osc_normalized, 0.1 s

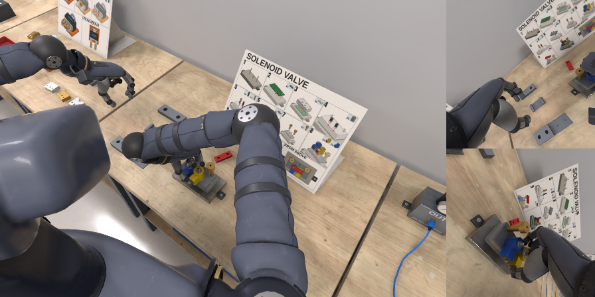R 442 14 79, -20 -44 -87, 92 -38 -2, 30, tips 15 14 124, 15 74 126, 6 45 62, -10 43 56, -22 42 50. L 543 254 250, 0 0 -100, -86 50 0, 38, tips 16 -20 124, 24 -73 125, 6 -74 125, -10 -40 66, -21 -39 60. Base. Camera 22 -191 799, 59 16 -79, 23 -97 -3

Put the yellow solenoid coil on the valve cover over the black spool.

[0.000, 0.000, 0.000, 0.000, 0.000, 0.000, 0.30, 0.000, -0.010, 0.001, -0.001, 0.010, 0.001, 0.000, 0.000, 0.000, 0.000, 0.000, 0.000, 0.000, 0.000, 0.000, 0.000, 0.000, 0.000, 0.000, 0.000, 0.000, 0.21, 0.000, 0.000, 0.000, 0.000, 0.000, 0.000, 0.000, 0.000, 0.000, 0.000, 0.000, 0.000, 0.000, 0.000, 0.000, 0.000, 0.000, 0.000]
